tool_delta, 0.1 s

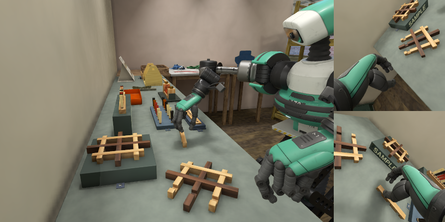R 71 315 740, -3 100 -4, -92 -4 -38, 29, tips 15 25 125, 24 69 125, 7 69 126, -10 40 66, -22 39 59. L 212 266 309, 0 100 0, 99 0 -15, 27, tips 15 -26 124, 24 -68 125, 6 -68 125, -10 -40 66, -21 -39 60. Base. Camera 396, 0 31 95, 100 1 0

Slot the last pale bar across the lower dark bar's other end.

R464489499502497518499t500500500i500500500m500499500r500500500l500500500 L500500500500500500501t500500500i500501500m500500500r500500500l500500500 B500500500
